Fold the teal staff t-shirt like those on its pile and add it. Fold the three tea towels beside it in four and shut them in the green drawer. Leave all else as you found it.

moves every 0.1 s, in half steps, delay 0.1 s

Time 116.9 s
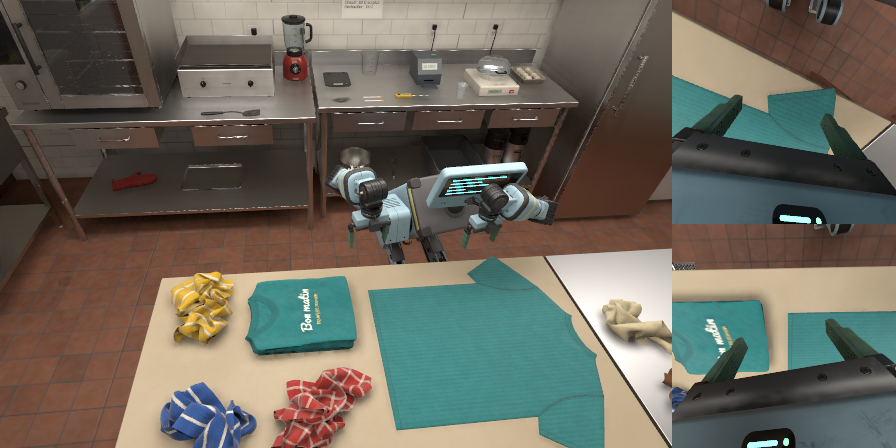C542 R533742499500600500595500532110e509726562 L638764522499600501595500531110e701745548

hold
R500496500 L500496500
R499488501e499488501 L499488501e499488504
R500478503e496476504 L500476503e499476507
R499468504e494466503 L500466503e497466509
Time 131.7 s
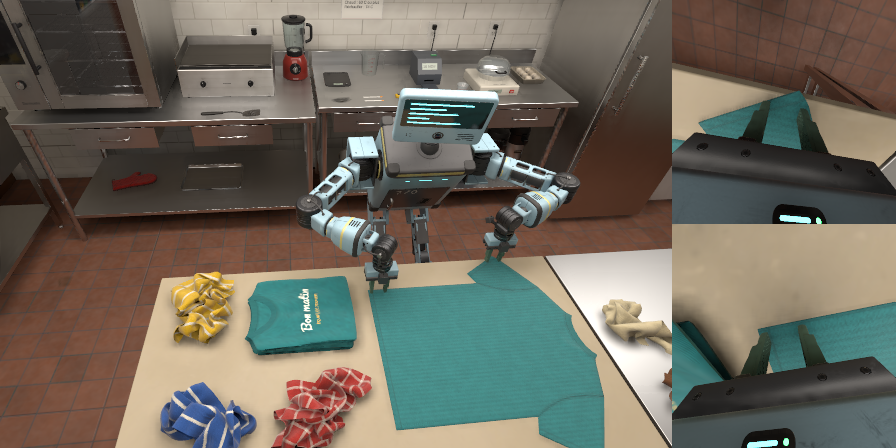C542 R543794488500600500599500511039e481737531 L662794529500600500599500511039e726734570

R499510501 L500508500
L500506500
R500500500 L500500500
hold
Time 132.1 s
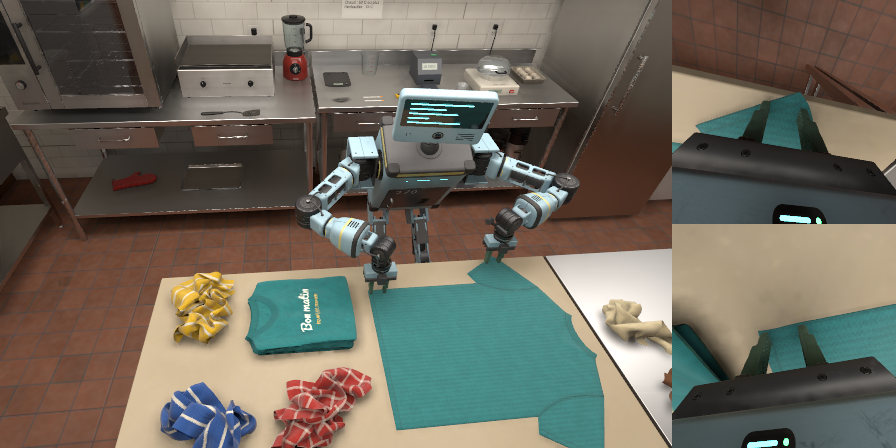C542 R543795488501600500599499511039e480738532 L662795529499600500599501510039e727735571

hold
L500500500
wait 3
R500504500 L500502500
L500504500
R500504500 L500506500
R500506500 L500506500
L500506500
R500508500500502500496 L500506500501500499496
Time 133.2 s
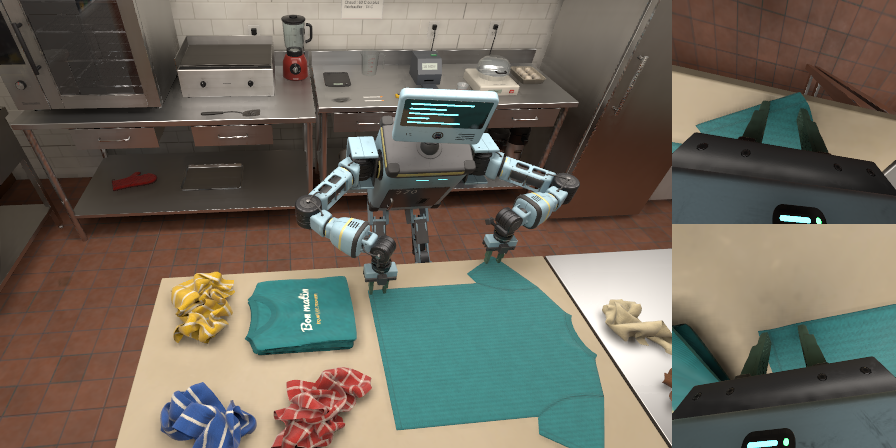C542 R543795488501600500599499511039e480738532 L662795529499600499599501510039e727735571

R503508500
R503506500501500501492 L497506500500500500496
R504506501
R504506501501500499497 L497506500501500499496
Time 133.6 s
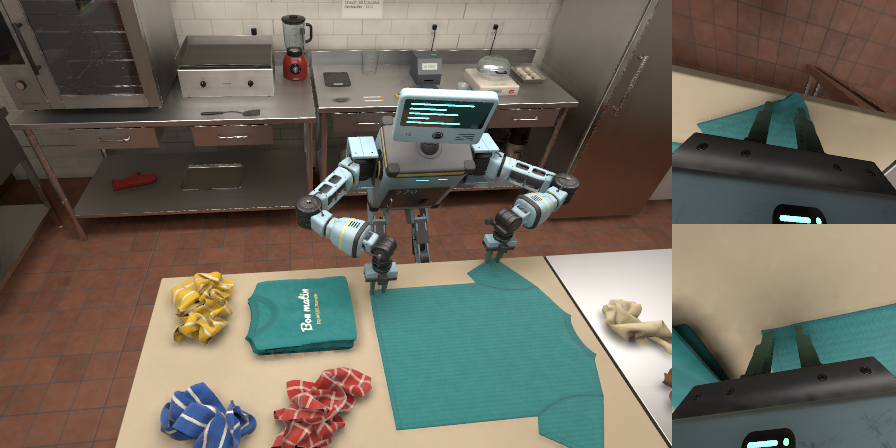C542 R543795488500600499599500511031e481738532 L662795529500600499599501510031e726735570

R504508501 L496506499
R504508501501500499496 L496506499500500500496
R506506503 L496506499
R506506503500500500496 L497506500500500500497
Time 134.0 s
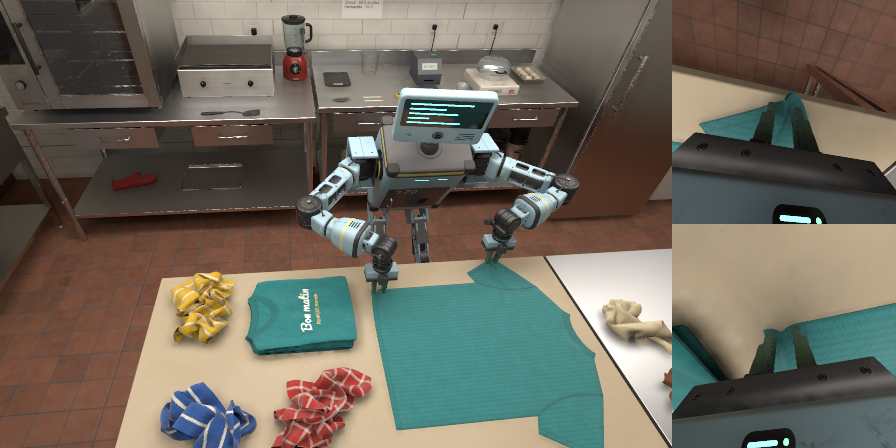C542 R544795488500600499599500510024e481738531 L661795528500600499599500510023e726735570

R506506500 L496506502
R506508500503500500496 L496506502501500499496
L496506499
R504506501501500499496 L497506500500500500496
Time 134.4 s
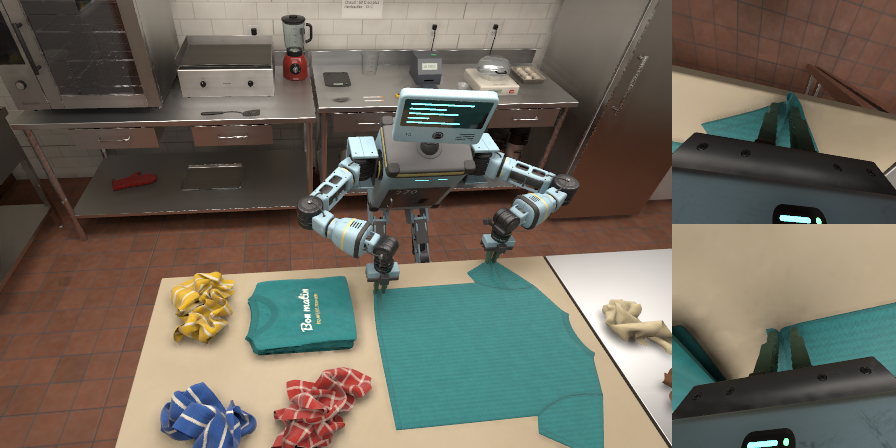C542 R545795488500600500599500510017e482738531 L660795528500600499599500510016e725735569

R504506501 L497506500
R504506501500498500493 L497506500501500501494
R509508503500498500494 L492506500503500500494
R510508501501500499495 L490506499
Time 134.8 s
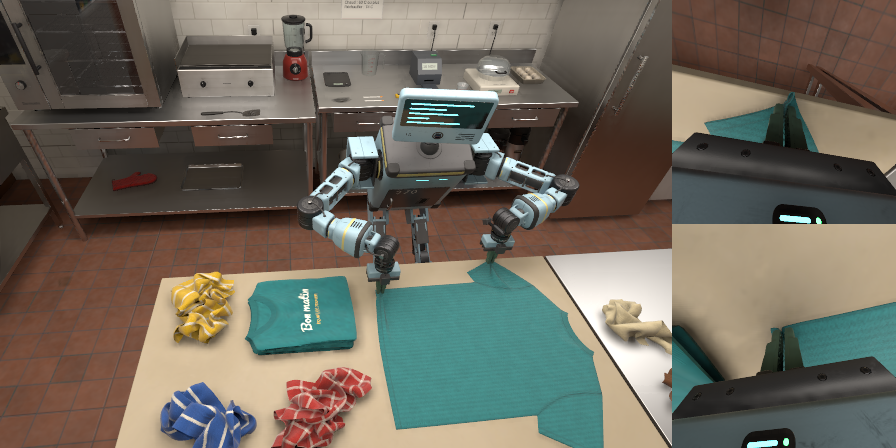C542 R546795489500600499599500511005e482738531 L659795528500600500599500510004e725735568

R507506501 L493506499500500500500
R504508501
hold
hold
R501506501
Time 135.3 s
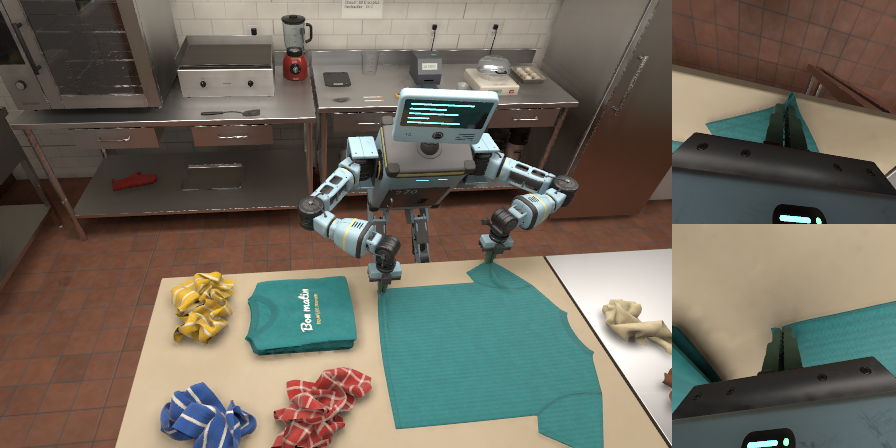C542 R547795489501600499599499511003e483738530 L658795528500600499599500510004e724735567

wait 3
R500500500501500501500 L500492500
R500492500 L500476500
R499480499 L501456496
R500470497 L501442493501500499500
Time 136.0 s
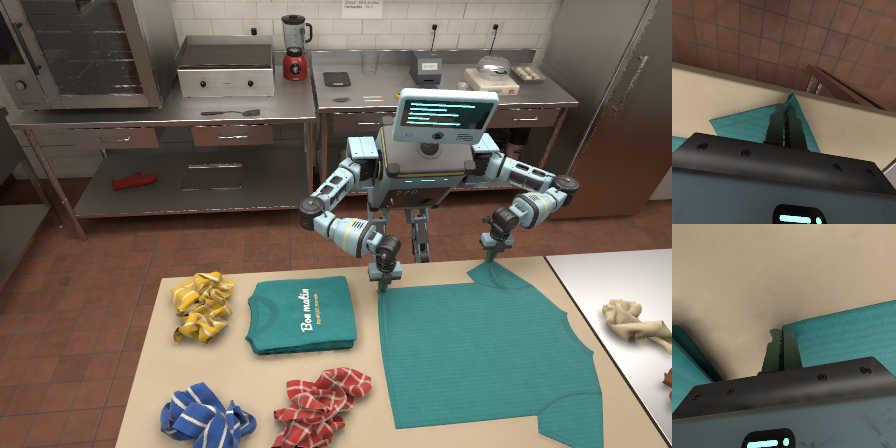C542 R547794488500600500599500510003e483738530 L658792528500600500599500510004e724734567

R500466494501500501500 L501438487
R501470490 L501438482
R501472487 L502442474
R502472486 L503444470e490472488
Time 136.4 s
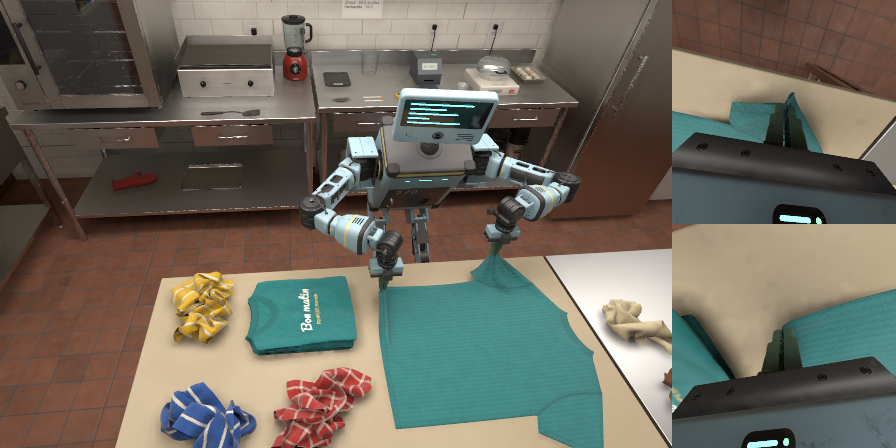C542 R547787487500600501599500511003e484735529 L658778524500600500599500510004e723729566

R502474483 L505448466e490474488
R502476480 L503450462e487478482
R502478480 L503454456e483480481
R502480477 L506456453e481480479
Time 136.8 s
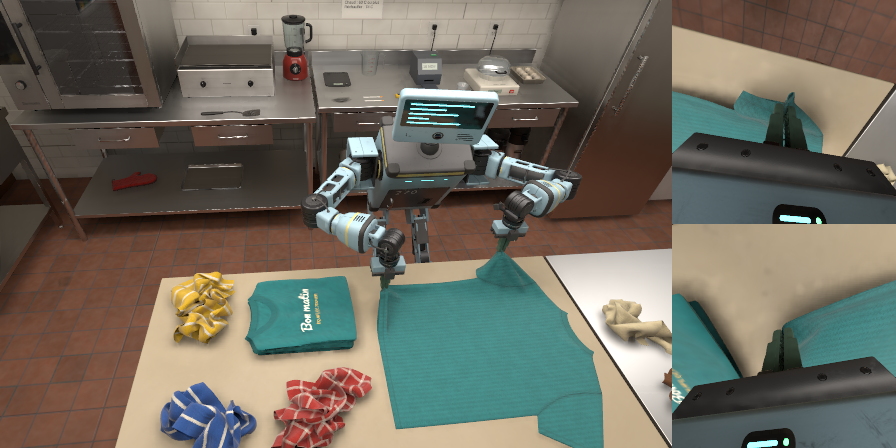C542 R547781483500600501599500511003e486733528 L659767516500600500599500510004e720723563

R504480476 L506460453e480480481
R504482476e518492490 L506464450
R502486474499500501500e517488491 L507466446
R502482472 L506466442
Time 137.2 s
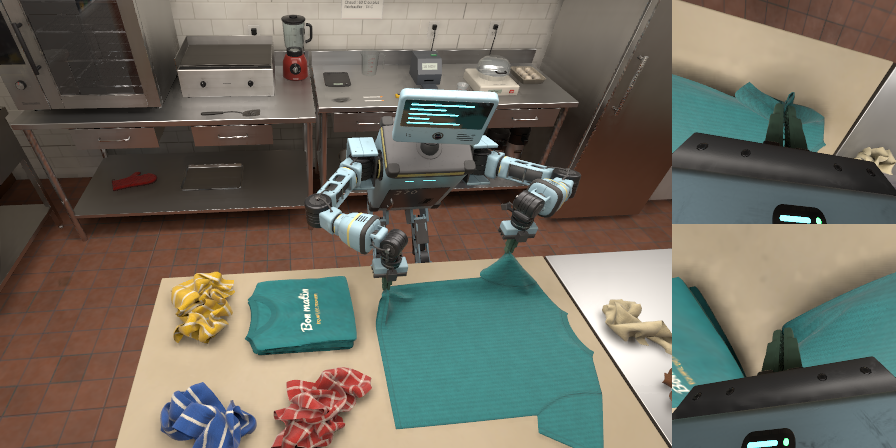C542 R548777477500600501599500511003e490731526 L661757505500600500599500510004e716719558

R502492474 L507478443
R503486470 L506476439
R503492470 L506484439
R503494470 L507488438
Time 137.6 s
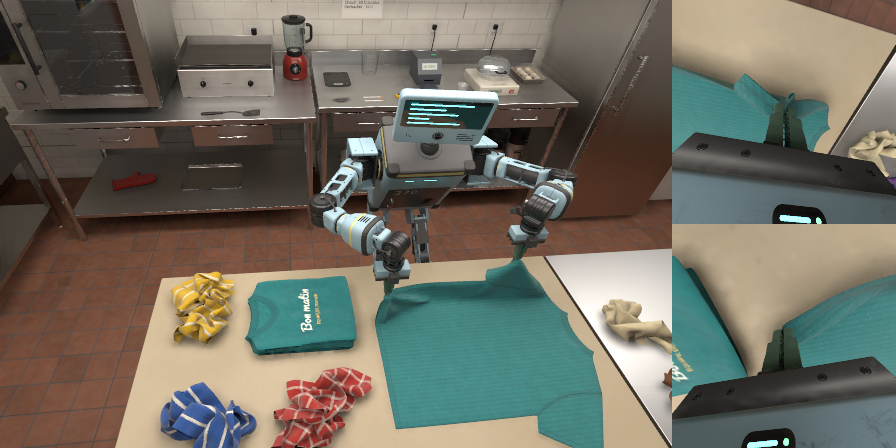C542 R549774471500600500599500511003e494729524 L662752492500600501599500510004e709716552

R505496469 L507490438
R503496470 L507490440
R504498476 L506494450
R502498483 L503498465
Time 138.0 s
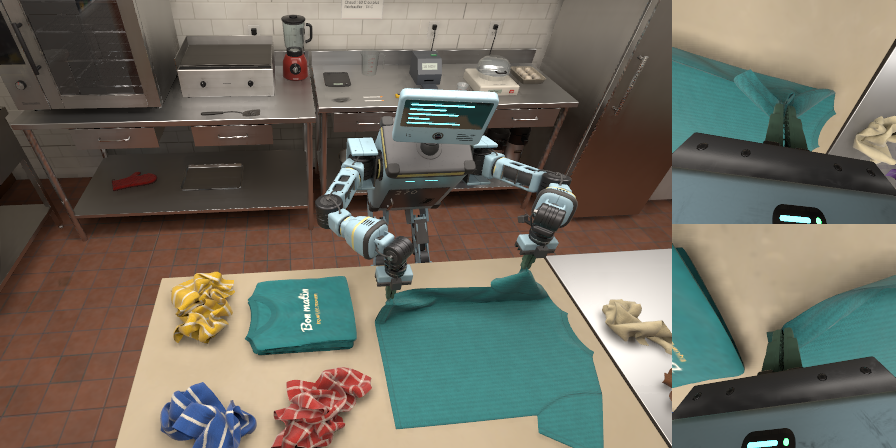C542 R549773465500600500599500511003e499728522 L663750479500600501599500510004e699715545

L502500483
L501500496
hold
hold
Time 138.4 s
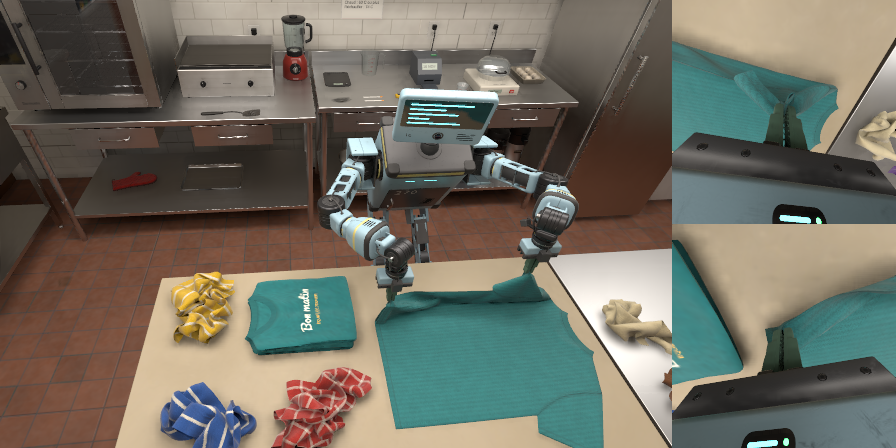C542 R550773463500600500599500511003e501728521 L664750476500600500599500510004e696714543

hold
hold
hold
hold
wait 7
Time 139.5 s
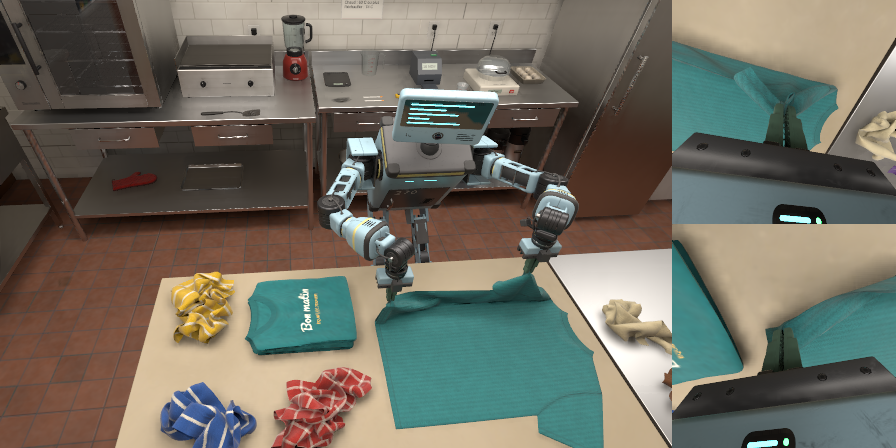C542 R549773463500600500599500511003e501728521 L664750476500600500599500510004e696714543

R499500501 L499500501 B501500500
R499500504 L499500504 B502500500
R500502506 L500500506 B503500500
R499500507 L500500508 B504500500
R499500510 L499500510 B505500500
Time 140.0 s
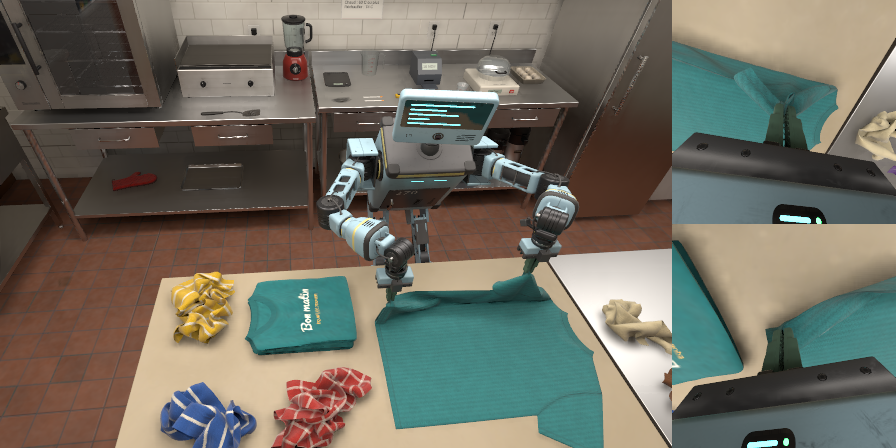C542 R549773463500600500599500511003e500728520 L664750476500600500599500510004e696714542

R500500511 L499500510 B506500500
R499500513 L499500513 B506500500
R498500514 L498500514 B507500500
R498500517 L498500517 B508500500
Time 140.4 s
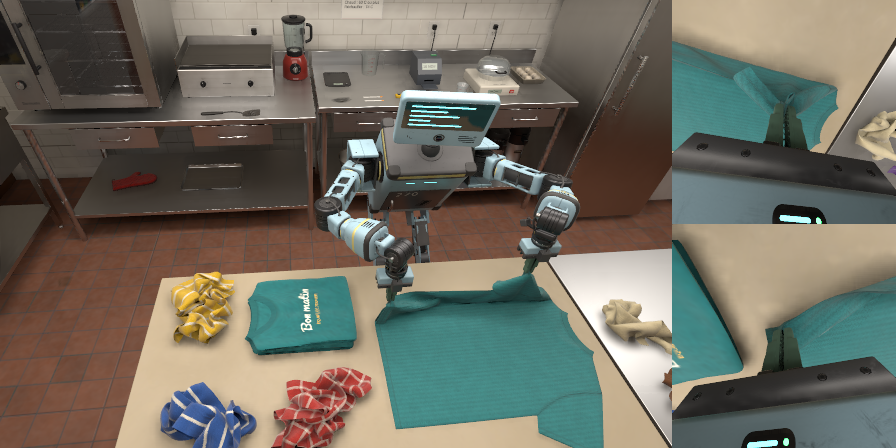C542 R549773463500600500599500511003e499728519 L664750476500600500599500510004e699714541

R498500517 L498500517 B509500500
R498500517 L499502518 B510500500
R498500520 L499502521 B510500500
R498500523 L498500523 B511500500
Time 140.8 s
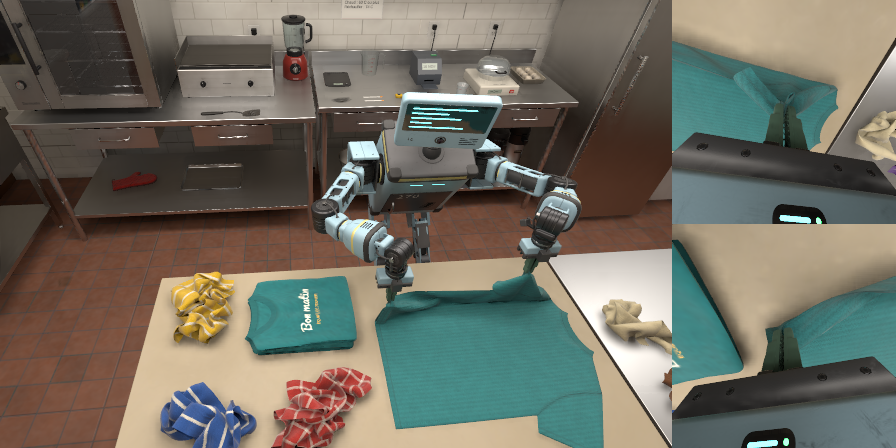C542 R549773463500600500599500511003e496729516 L664750476500600500599500510004e702715539

R498500526e485492507 L496498524 B512500500
R496500524 L496500524 B512500500
R496500524 L498502526 B513500500
R496502527 L498500528 B514500499
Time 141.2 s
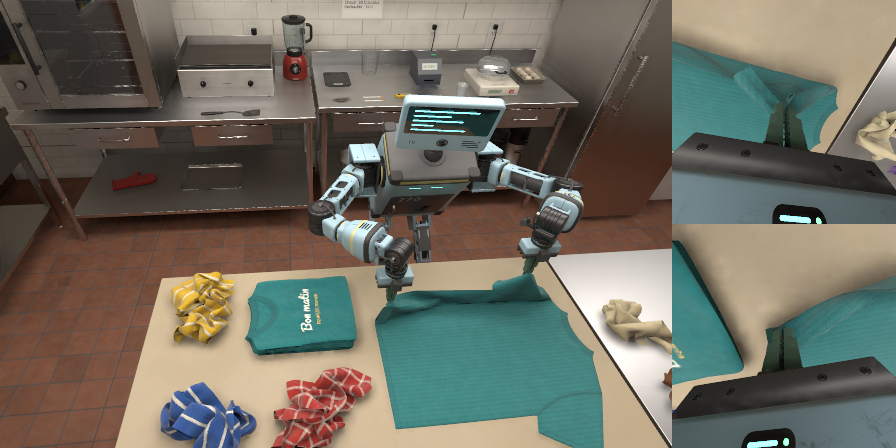C542 R550773463499600500599501511003e493728513 L664750476500600500599500510004e706715537

R498500528 L498500528 B514500499
R497500530 L495500528501500501500 B514500500
R495500531 L495500531 B515500500
R497500530 L498500531 B516500500
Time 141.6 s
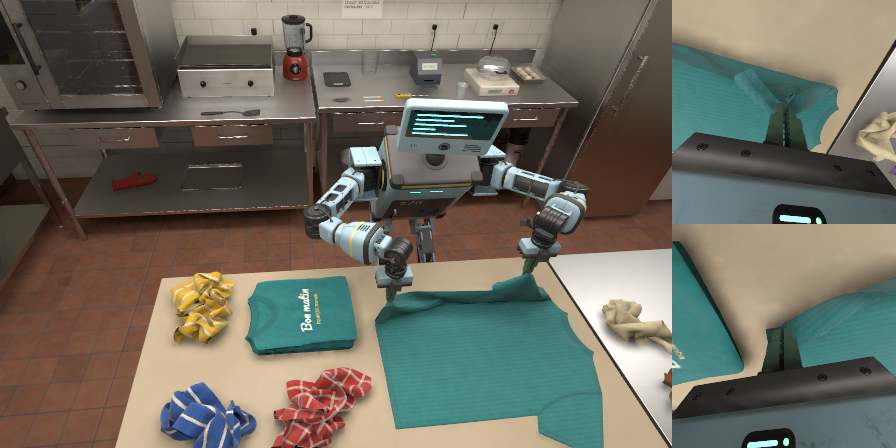C542 R549773464499600500599501510003e489729509 L663750476500600500599500510004e711716533

R497500530 L498500531 B516500500
R497500533 L497500533e516492518 B516500500
R497500535 L495500534e516494518 B516500500
R495500534 L497500533 B517500500
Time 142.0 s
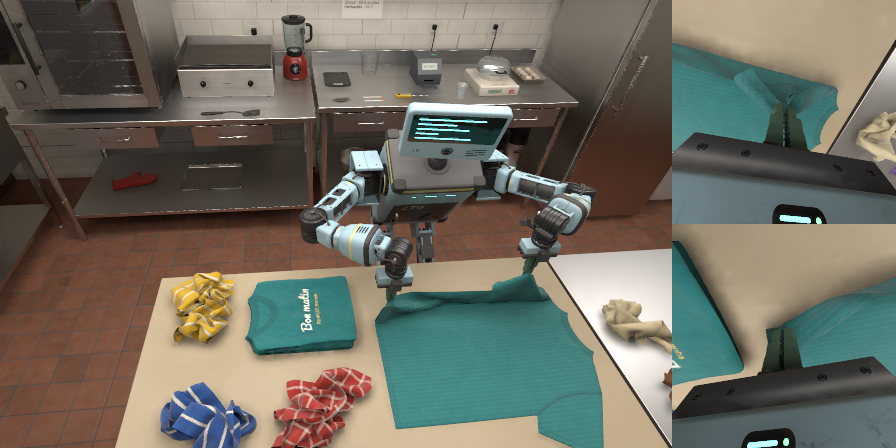C542 R549773464499600500599501510003e486729504 L664750476500600500599500510004e715715530

R497500533 L497500533 B517499500
R497500533 L498500534 B517499500
R495500534 L497500535 B517500500
R495500534 L497500535 B517500500
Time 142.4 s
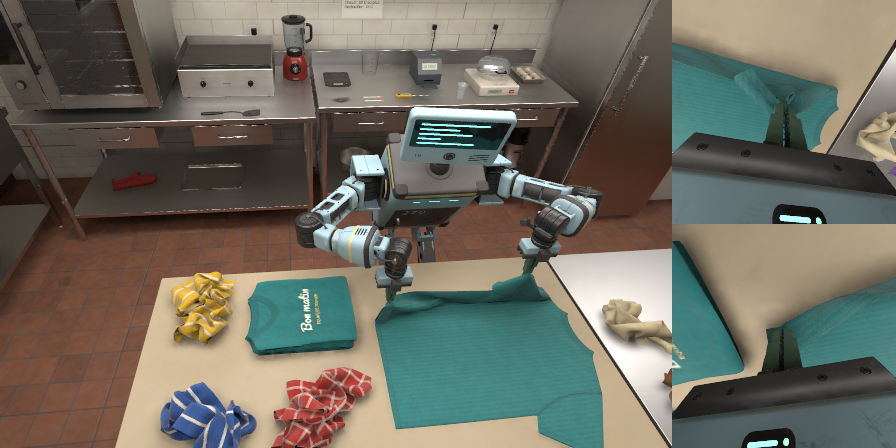C542 R549773464499600500599501511003e483729499 L663750476500600500599500510004e719716525

R497500535e486492512 L497500535 B517500500
R495500534 L495500534 B517500500
R495500534501500499500 L497500533 B516500499
R497500533 L497500533 B516500499
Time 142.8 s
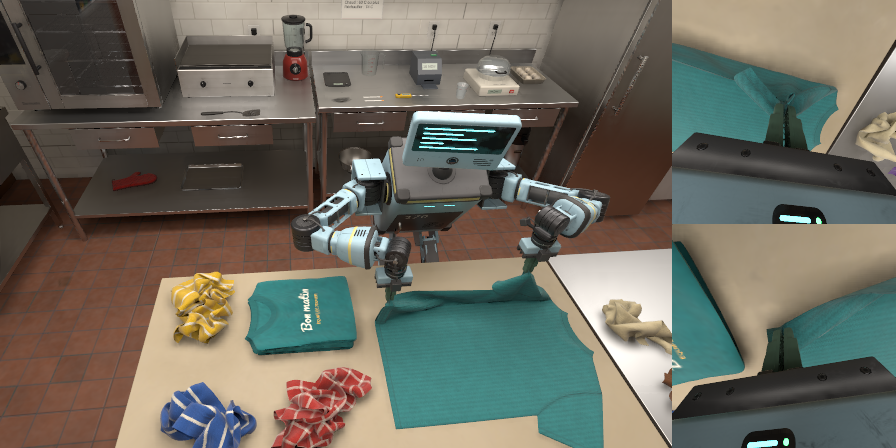C542 R549773464499600500599501510003e481729494 L663750476500600500599500510004e722715521

R497500533 L497500533 B516500500
R497500533 L497500533 B516500500
R498500531 L497500533 B516500500
R497500530 L497500530 B516500500
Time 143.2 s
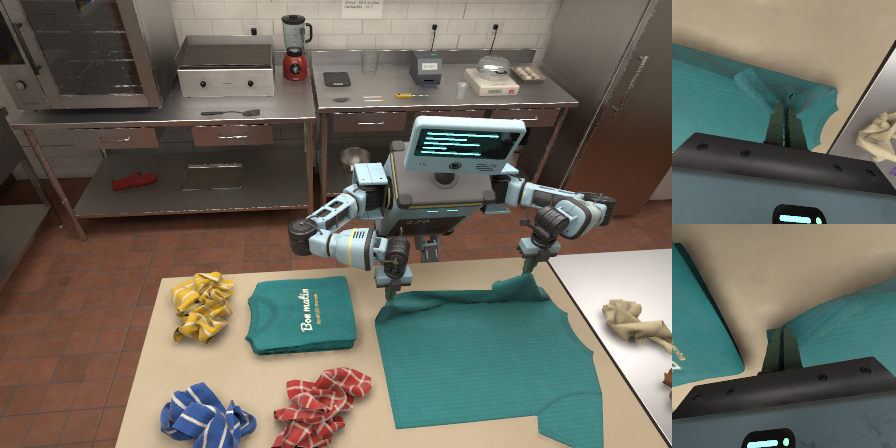C542 R549773464500600501599500510003e478729489 L663750476500600500599500510004e726716516

R497500530 L497500530 B515500500
R497500530 L497500530 B515500500
R495500528 L498500528 B514500500
R496500527 L496500527e505490513 B513500500
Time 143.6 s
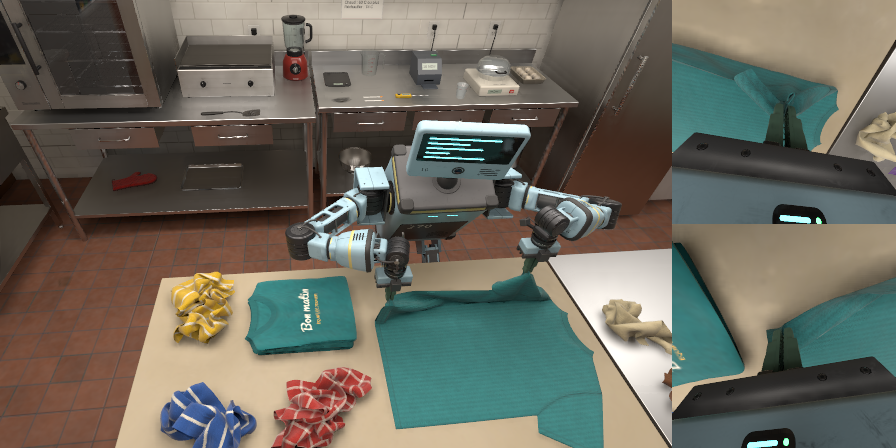C542 R549773464500600501599500510003e477729485 L663750476500600500599500510004e728716512

R498500526 L498500526e506490514 B513500500
R496500524 L498500526e506496511 B513500500
R498500523 L498500523e503502506 B512500500
R498500523 L498500523e503502506 B511500500
